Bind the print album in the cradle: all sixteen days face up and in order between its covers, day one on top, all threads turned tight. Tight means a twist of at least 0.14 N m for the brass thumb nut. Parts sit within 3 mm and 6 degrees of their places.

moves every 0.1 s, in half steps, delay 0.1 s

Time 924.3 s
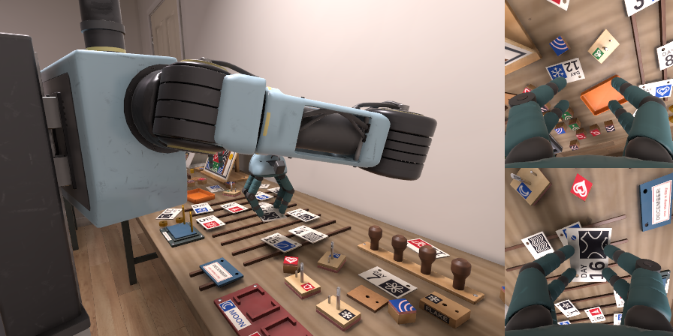C513 R505567417500600499404500471038t519474631i519527631m481527631r481473631e549522352 L462563535500600500514500401058t519537631i519463631m481463631r481537631e397505494

R390500578502482501500
R388498579502482501500
R388498579502484501500
R390500578502484501500
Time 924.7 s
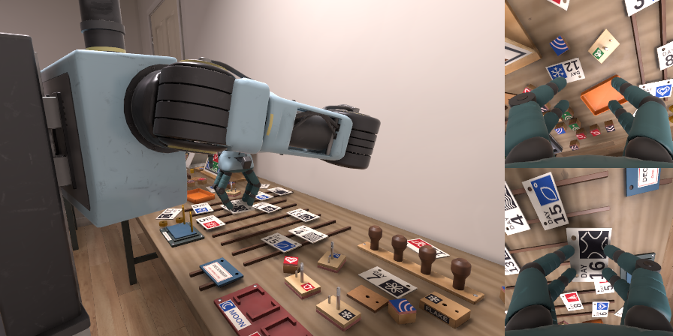C513 R486568431501600499408500460038t519474631i519527631m481527631r481473631e540523374 L462563535500600500514500401058t519537631i519463631m481463631r481537631e397505494

R390500578502484501500
R395500576504484501500
R413502563504486501500
R436506545503490503500
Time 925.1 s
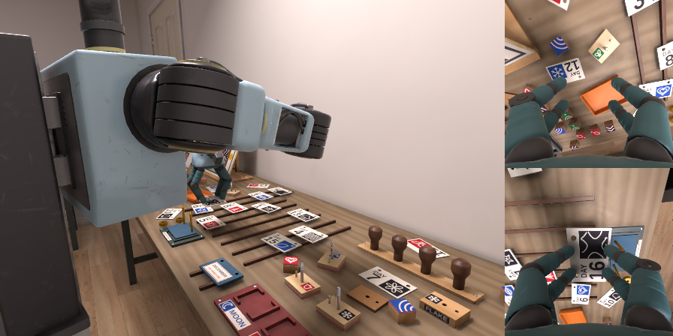C513 R467568445501600499412500452038t519474631i519527631m481527631r481473631e524522392 L462563535500600500514500401058t519537631i519463631m481463631r481537631e397505494

R464506525
hold
R497500501502498501500
hold
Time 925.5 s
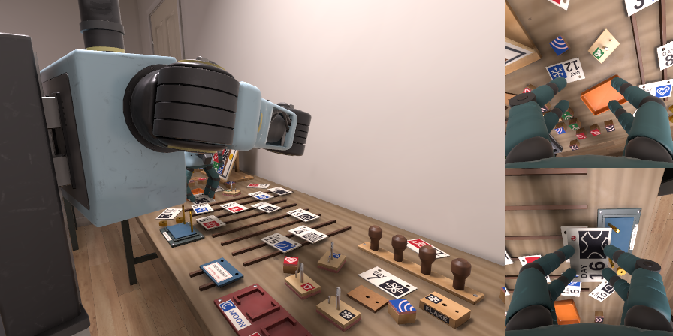C513 R460569449500600499414500449038t519474631i519527631m481527631r481473631e516521397 L462563535500600500514500401058t519537631i519463631m481463631r481537631e397505494

hold
R484502486
R467506474
R450508461
